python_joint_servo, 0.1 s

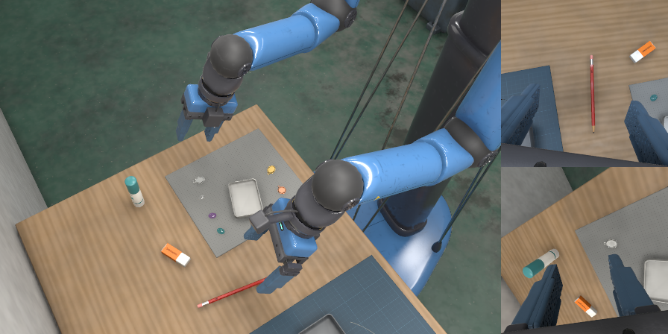R joints -23 10 103 -14 -95 -61, 533 -81 159, 36 -10 -93, -92 14 -37, 52. L joints 6 -1 116 6 -83 162, 532 238 179, 53 -5 -85, -21 -98 -7, 94. Torso joints 806. Camera 684 553 1019, -22 -50 -84, -91 41 -1
right.servo_j([-0.400, 0.167, 1.798, -0.238, -1.655, -1.067])
right.gripper.move(0.052)
left.servo_j([0.099, -0.016, 2.023, 0.101, -1.452, 2.831])
left.gripper.move(0.094)
torso.move(0.806)

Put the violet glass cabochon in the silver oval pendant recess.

right.servo_j([-0.502, 0.141, 1.761, -0.325, -1.552, -1.266])
